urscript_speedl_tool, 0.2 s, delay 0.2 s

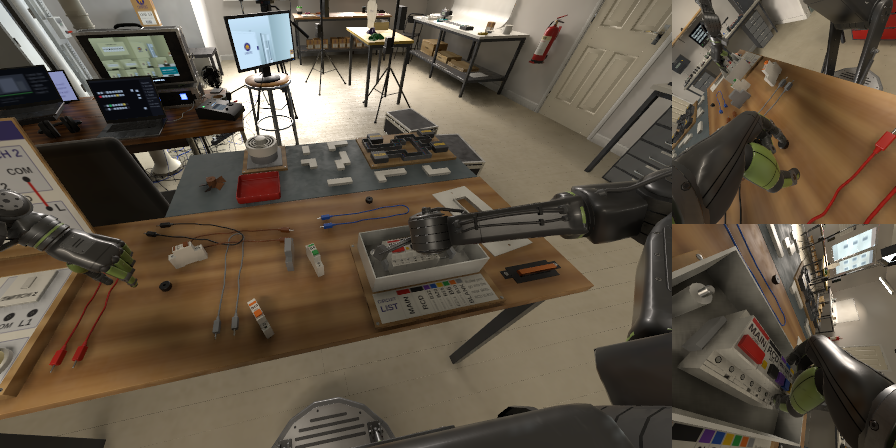R 241 489 397, 51 85 8, -11 -2 99, 25, tips 8 19 124, 14 72 125, 7 45 63, -10 43 56, -22 42 51. L -492 487 282, -1 100 0, -100 -1 9, 28, tips 15 -17 124, 15 -77 125, 6 -44 74, -10 -40 66, -21 -39 60. Camera 564, 0 72 69, 100 0 0

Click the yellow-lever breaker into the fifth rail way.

speedl(in_tool([-0.020, 0.002, -0.033, -0.07, -0.03, -0.13]), a=5) # right
rq_move(229) # right
set_thumb([0.000, 0.000, 0.000]) # right
set_index([0.000, 0.000, 0.000]) # right
set_middle([0.000, 0.000, 0.000]) # right
set_ring([0.000, 0.000, 0.000]) # right
set_little([0.000, 0.000, 0.000]) # right
speedl(in_tool([0.000, 0.000, 0.000, 0.00, 0.00, 0.00]), a=5) # left
rq_move(179) # left
set_thumb([0.000, 0.000, 0.000]) # left
set_index([0.000, 0.000, 0.000]) # left
set_middle([0.000, 0.000, 0.000]) # left
set_ring([0.000, 0.000, 0.000]) # left
set_little([0.000, 0.000, 0.000]) # left
